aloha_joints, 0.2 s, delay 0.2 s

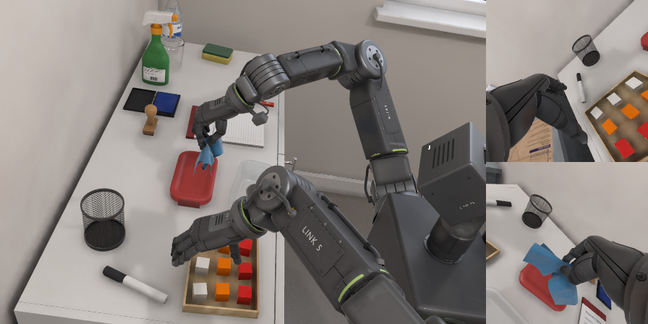R joints -26 130 51 107 102 -67 46, 503 -224 910, 3 -2 -100, 100 7 3, 0, tips 14 38 101, 19 47 106, 2 41 104, -11 39 102, -23 40 92. L joints 152 28 -119 110 106 -68 73, 462 65 904, 0 0 -100, -100 0 0, 81, tips 13 10 103, 18 -89 104, 3 -90 105, -11 -90 102, -24 -88 86. Torso joints 399. Camera 456 558 1531, -4 -77 -64, -99 -7 14
[2.644, 0.487, -2.076, 1.917, 1.849, -1.183, 1.277, 1.00, 0.013, 0.010, 0.103, 0.018, -0.089, 0.104, 0.003, -0.090, 0.105, -0.011, -0.090, 0.102, -0.024, -0.088, 0.086, -0.451, 2.275, 0.895, 1.876, 1.774, -1.162, 0.798, 0.00, 0.014, 0.038, 0.101, 0.019, 0.047, 0.106, 0.002, 0.041, 0.104, -0.011, 0.039, 0.102, -0.023, 0.040, 0.092, 0.399]

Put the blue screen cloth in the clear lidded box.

[2.644, 0.486, -2.076, 1.914, 1.850, -1.184, 1.276, 1.00, 0.013, 0.010, 0.103, 0.018, -0.089, 0.104, 0.003, -0.090, 0.105, -0.011, -0.090, 0.102, -0.024, -0.088, 0.086, -0.132, 2.142, 0.802, 2.214, 1.896, -1.230, 0.907, 0.00, 0.019, 0.068, 0.081, 0.015, 0.019, 0.092, 0.005, 0.030, 0.098, -0.011, 0.038, 0.102, -0.023, 0.041, 0.092, 0.398]
